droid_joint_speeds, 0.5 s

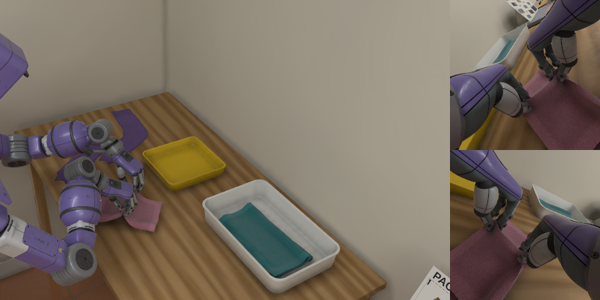R joints 67 16 -55 110 1 -104 76, 521 -27 863, 11 6 -99, 92 -37 9, 2, tips 16 37 125, 21 54 127, 3 55 124, -13 47 122. L joints 71 21 -35 85 61 -72 -22, 577 40 864, -2 -12 -99, -56 83 -9, 3, tips 14 -39 124, 21 -56 127, 4 -57 126, -13 -48 121. Torso joints 409. Base. Camera 2 -1292 2022, 48 67 -57, 83 -55 5

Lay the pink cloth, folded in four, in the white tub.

[0.18, 0.24, 0.03, 0.26, 0.05, 0.34, -0.32, 1.00, 0.000, 0.000, 0.000, 0.000, 0.000, 0.000, 0.000, 0.000, 0.000, 0.000, 0.000, 0.000, -0.16, 0.08, 0.21, 0.59, -0.45, 0.17, 0.69, 1.00, 0.000, 0.000, 0.000, 0.000, 0.000, 0.000, 0.000, 0.000, 0.000, 0.000, 0.000, 0.000, 0.002, 0.000, 0.000, 0.000]
